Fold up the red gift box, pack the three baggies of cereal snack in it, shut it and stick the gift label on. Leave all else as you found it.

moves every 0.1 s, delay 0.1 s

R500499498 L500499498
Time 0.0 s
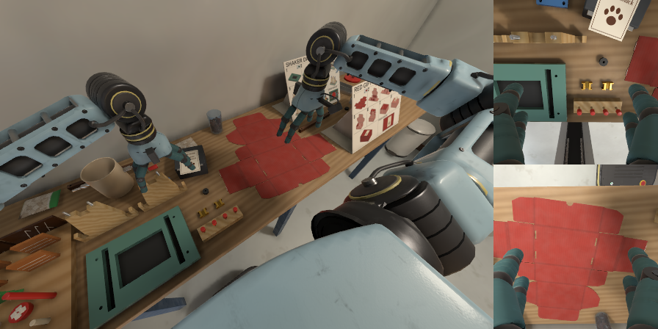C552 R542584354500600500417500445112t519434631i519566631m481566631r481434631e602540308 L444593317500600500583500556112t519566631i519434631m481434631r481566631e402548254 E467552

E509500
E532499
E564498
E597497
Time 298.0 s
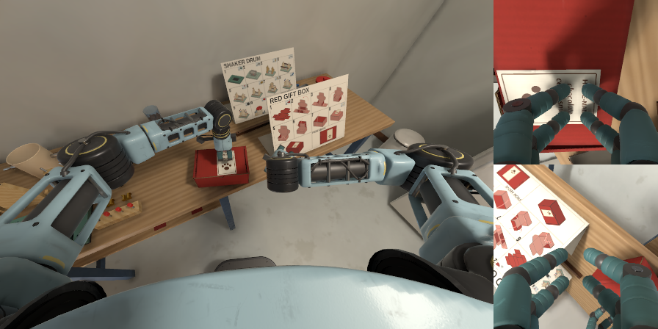C556 R530615333516575564447562442016t518484631i519516631m481516631r481484631e595573297 L478637356500600506487494599012t519514631i519486631m481485631r481514631e427568297 E495556

R524492507494509505500
R512496503
hold
hold
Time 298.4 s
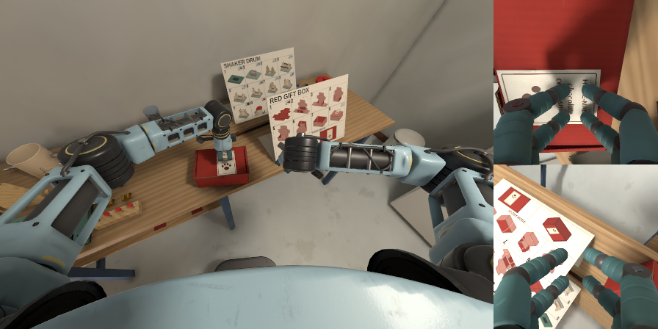C556 R538612335517580557438554443016t518484631i519516631m481516631r481484631e603569292 L478637356500600506488494599012t519514631i519486631m481485631r481514631e427568297 E495556

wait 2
L500509497499500500500
L500508498496500500500
L500508498493500499500m500491503
L500508499491500499500
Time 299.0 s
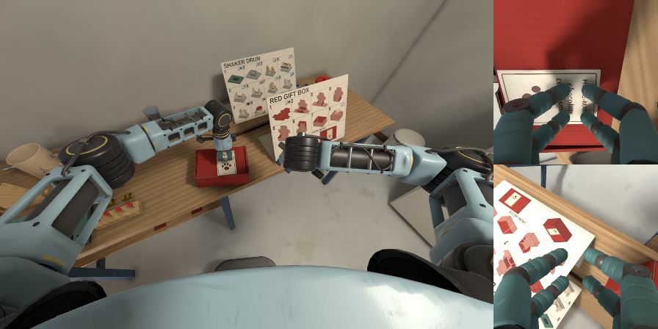C556 R538612335518580557438554443016t518484631i519516631m481516631r481484631e603569292 L478637356500600505488495599012t519514631i519486631m481485631r481514631e427568297 E495556

R500500500 L500508498492500499500i500484504
L500508498494500499500
L500508497496500499500
Li500490502m500496502r500502501
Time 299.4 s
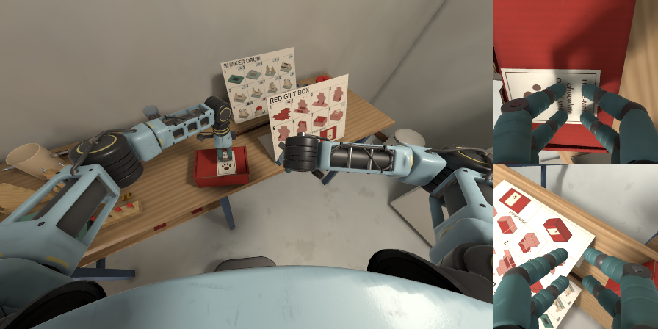C556 R538612335518580557438554443016t518484631i519516631m481516631r481484631e603569291 L478637356501600497488503599016t519514630i519481633m481482633r481513631e432568298 E495556

Lt499501501i500492502m500498501
L500508496499500500500i500494501m500499500
Li500497500m500500499
Li500499500m500501499r500502501
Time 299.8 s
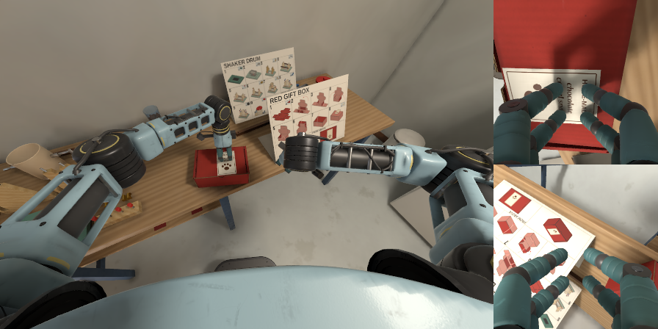C556 R538612335518580557438554443016t518484631i519516631m481516631r481484631e603569292 L478637356501600495487505599019t519514631i519478634m481481633r481513631e433568298 E495556

L500508497i500501499m500503498
Li500505499m500506498r500501501
Lt500497499i500513496m500511496r500495498
L500506497t500493498i500518494m500515495r500489496
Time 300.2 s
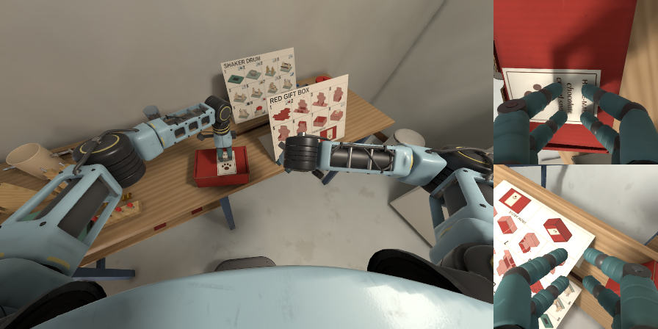C556 R538612335518580557438554443016t518484631i519516631m481516631r481484631e603569292 L478637356501600496487504599019t519514630i519478633m481483632r481513630e433568298 E495556

L500502497t500491496i500519492m500515493r500486494
L499495496t500494498i500512495m500510496r500490496
L499486496t500507503i500492503m500492503r500508503
L500481489500500500500
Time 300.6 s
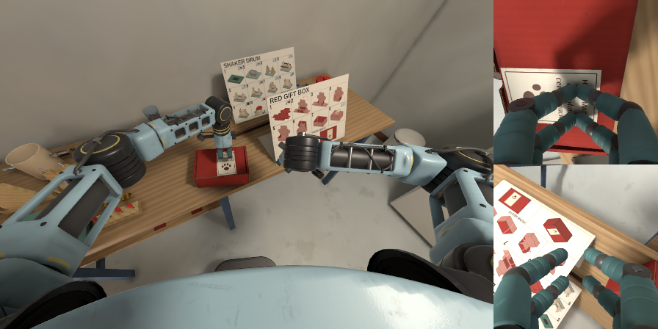C556 R538612335518580557438554443016t518484631i519516631m481516631r481484631e603569291 L478638355501600495487505599000t519507628i519495628m481494628r481506628e432568297 E495556

L500485488501500500500
Lt500502501
hold
hold
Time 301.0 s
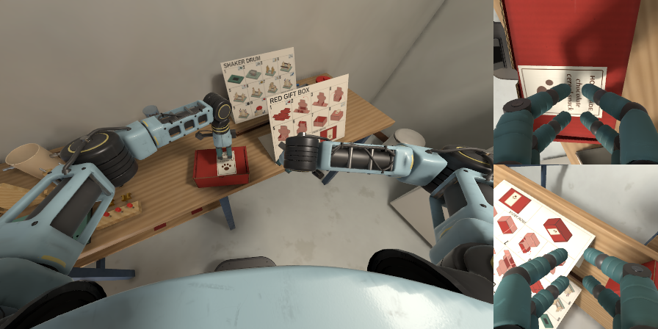C556 R538612335518580557438554443016t518484631i519516631m481516631r481484631e603569291 L478633353501600496487505599011t519514631i519486631m481487631r481513631e429567297 E495556

hold
hold
L501497487502500500500
L502496476503500500500
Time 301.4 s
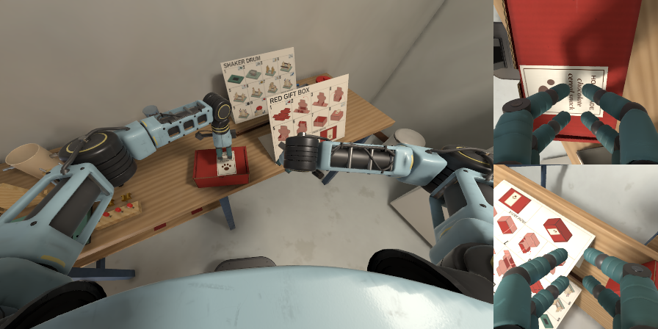C556 R538612335518580557438554443016t518484631i519516631m481516631r481484631e603569291 L478633352501600495487505599012t519514631i519486631m481486631r481514631e428567297 E495556

L503500466504500500500
L502506465503500501500
L502513473
L501517485
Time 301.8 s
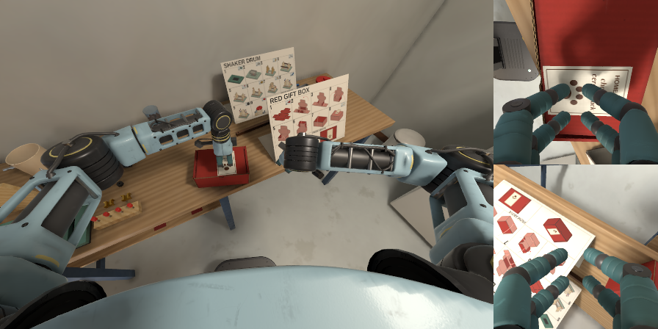C556 R538612335518580557438554443016t518484631i519516631m481516631r481484631e604569291 L479634343500600500487500599012t519514631i519486631m481486631r481514631e421567295 E495556

L501514493500500500500
hold
hold
L499501498
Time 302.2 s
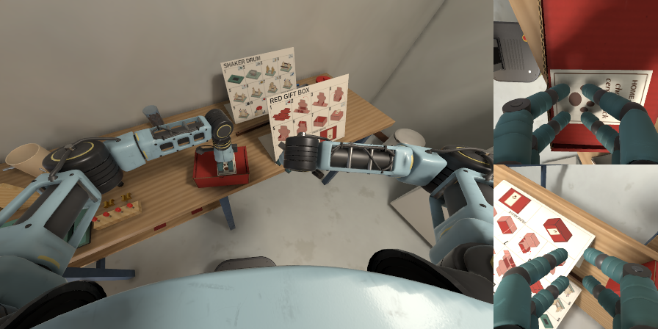C556 R538612335518580557438554443016t518484631i519516631m481516631r481484631e603569291 L479638341500600500487500599012t519514631i519486631m481486631r481514631e420570294 E495556

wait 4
L499500499
L498500499
hold
hold
hold
L499501499
L499503499498500499500
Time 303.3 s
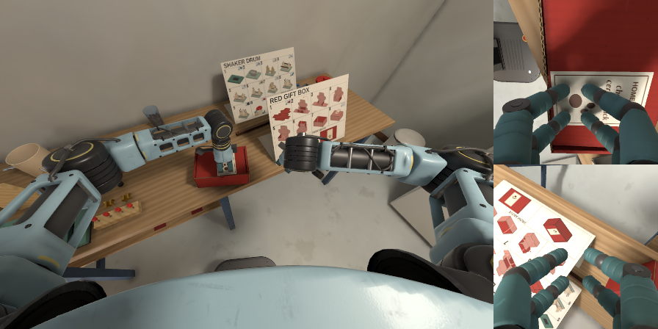C556 R538612335518580557438554443016t518484631i519516631m481516631r481484631e603569291 L479638341500600500487500599012t519514631i519486631m481486631r481514631e420570294 E495556

L499506499497500499500
L499508499
hold
L500507497502500500500r500501501
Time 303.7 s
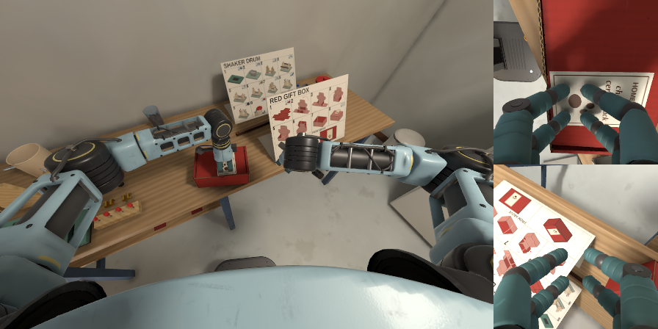C556 R538612335518580557438554443016t518484631i519516631m481516631r481484631e603569291 L479638342500600498487502599011t519513630i519486631m481486631r481513630e420570295 E495556

L500507496507500501500
L500507496510500501500
L500506496511500501500t500502501
Lt500501501r500502501
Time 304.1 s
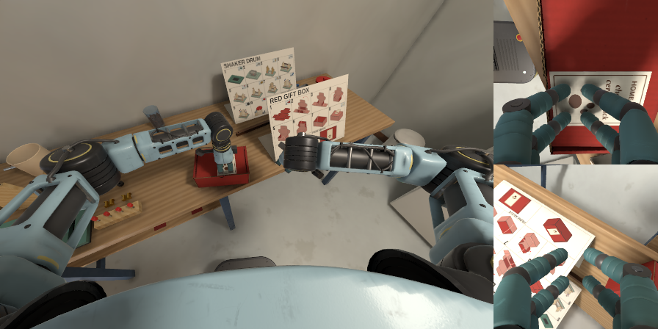C556 R538612335518580557438554443016t518484631i519516631m481516631r481484631e603569292 L479638342499600506487494599011t519514631i519487630m481487630r481514631e419570294 E495556

L499507498r500501501
Li500497502m500497502
Lm500496502r500499499
Lt500499499
Li500496503m500495503
